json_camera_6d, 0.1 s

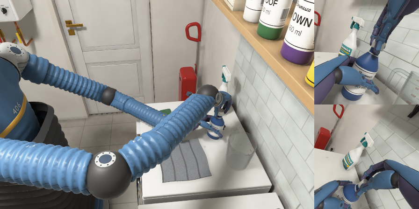R 288 33 1066, 18 64 75, 69 -62 37, 29, tips 14 18 145, 23 59 142, 6 65 143, -11 56 137. L 313 130 1117, 89 45 -10, -42 70 -58, 39, tips 15 -14 146, 23 -69 141, 5 -66 143, -11 -73 138. Camera 899, -3 -76 -65
{"right": {"position": [0.288, 0.033, 1.066], "rotation": [-0.700, -0.455, 0.550, 0.691, -0.623, 0.365], "gripper": 0.029, "thumb": [0.014, 0.018, 0.145], "index": [0.023, 0.059, 0.142], "middle": [0.006, 0.065, 0.143], "ring": [-0.011, 0.056, 0.137]}, "left": {"position": [0.313, 0.130, 1.117], "rotation": [0.197, -0.554, -0.809, -0.421, 0.697, -0.580], "gripper": 0.039, "thumb": [0.015, -0.014, 0.146], "index": [0.023, -0.069, 0.141], "middle": [0.005, -0.066, 0.143], "ring": [-0.011, -0.073, 0.138]}}

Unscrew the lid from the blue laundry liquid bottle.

{"right": {"position": [0.286, 0.032, 1.067], "rotation": [-0.700, -0.455, 0.551, 0.692, -0.623, 0.365], "gripper": 0.013, "thumb": [0.014, 0.035, 0.145], "index": [0.021, 0.046, 0.138], "middle": [0.006, 0.052, 0.138], "ring": [-0.010, 0.055, 0.137]}, "left": {"position": [0.313, 0.130, 1.118], "rotation": [0.199, -0.553, -0.809, -0.422, 0.697, -0.580], "gripper": 0.024, "thumb": [0.017, -0.041, 0.145], "index": [0.022, -0.060, 0.140], "middle": [0.005, -0.059, 0.140], "ring": [-0.010, -0.066, 0.137]}}
